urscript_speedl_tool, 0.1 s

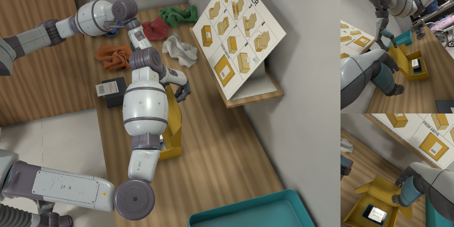R 2 979 875, -8 100 -2, 95 9 28, 28, tips 21 34 153, 30 82 154, 6 82 154. L -113 996 1059, 11 98 -14, -59 18 79, 52, tips 21 -22 153, 30 -94 155, 6 -95 154. Base. Camera 1239, 0 78 63, 100 0 0

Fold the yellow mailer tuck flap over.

speedl(in_tool([0.000, 0.000, 0.000, 0.00, 0.00, 0.00]), a=5) # right
rq_move(197) # right
set_thumb([-0.001, 0.012, 0.000]) # right
set_index([0.000, -0.013, 0.000]) # right
set_middle([0.000, -0.013, -0.003]) # right
speedl(in_tool([0.000, 0.000, 0.000, 0.00, 0.00, 0.00]), a=5) # left
rq_move(142) # left
set_thumb([0.000, 0.000, 0.000]) # left
set_index([0.000, 0.000, 0.000]) # left
set_middle([0.000, 0.000, 0.000]) # left
set_base([0.000, 0.000, 0.00])
